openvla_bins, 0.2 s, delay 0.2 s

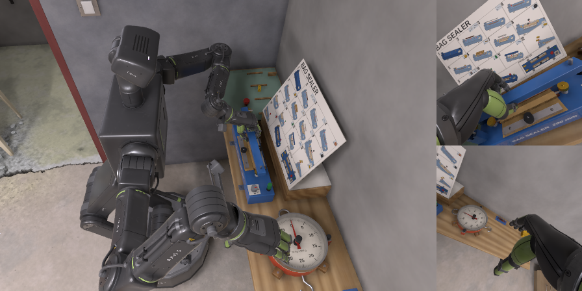R 80 212 685, -3 62 79, 100 -3 5, 96, tips 15 -12 123, 21 106 124, 4 106 125, -13 107 122, -28 104 102. L 135 -32 1250, 29 66 69, -95 28 13, 14, tips 15 -26 124, 15 -65 125, 7 -45 63, -10 -42 56, -22 -41 51. Base. Camera 1095, 3 -62 -79

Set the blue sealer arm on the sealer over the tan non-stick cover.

128 128 128 128 128 128 255 128 128 128 128 128 128 128 128 128 128 128 128 128 128 128 128 129 129 125 125 131 0 128 128 128 128 128 128 128 128 128 128 128 128 128 128 128 128 128 128
